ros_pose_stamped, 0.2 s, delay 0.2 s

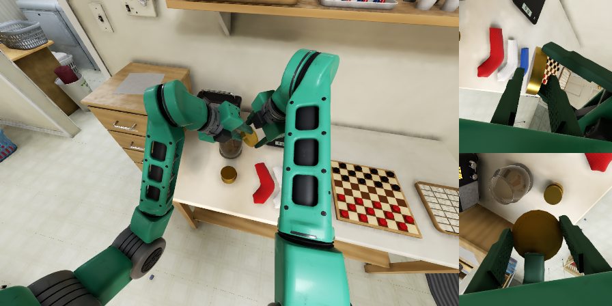R 566 230 322, 5 41 -91, -36 -84 -40, 66. L 542 241 333, 69 -28 -67, 46 -54 70, 32. Base. Camera 255 50 692, 45 40 -80, 67 -74 0
right_pose: {position: {x: 0.5656, y: 0.2303, z: 0.3220}, orientation: {x: -0.959, y: 0.187, z: 0.013, w: 0.212}}
right_gripper: {position: 0.0664}
left_pose: {position: {x: 0.5423, y: 0.2414, z: 0.3334}, orientation: {x: 0.831, y: 0.377, z: 0.280, w: 0.296}}
left_gripper: {position: 0.0318}
base: {forward: 0.0000, left: 0.0000, turn_left: 0.000}

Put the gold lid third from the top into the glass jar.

right_pose: {position: {x: 0.5658, y: 0.2304, z: 0.3233}, orientation: {x: -0.959, y: 0.187, z: 0.012, w: 0.212}}
right_gripper: {position: 0.0567}
left_pose: {position: {x: 0.5422, y: 0.2415, z: 0.3339}, orientation: {x: 0.830, y: 0.377, z: 0.282, w: 0.300}}
left_gripper: {position: 0.0000}
